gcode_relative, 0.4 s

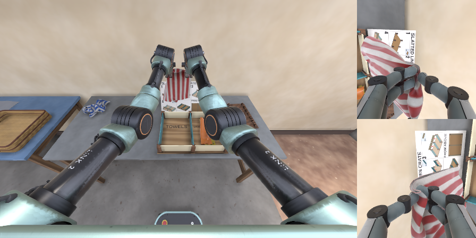R 841 -63 475, 76 0 -65, -65 1 -76, 0, tips 0 -4 142, 12 8 145, -12 8 144. L 842 56 475, 76 0 -65, 65 0 76, 1, tips 0 10 144, 12 -8 144, -12 -9 144. Base. Head 0 48. Camera 131 0 823, 67 0 -74, 0 -100 0

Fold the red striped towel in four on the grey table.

T1 G91 G1 X0.5 Y-0.6 Z-45.6
T2 G91 G1 X0.0 Y0.3 Z-45.5 A0.0 B0.0 C0.0 S0.0
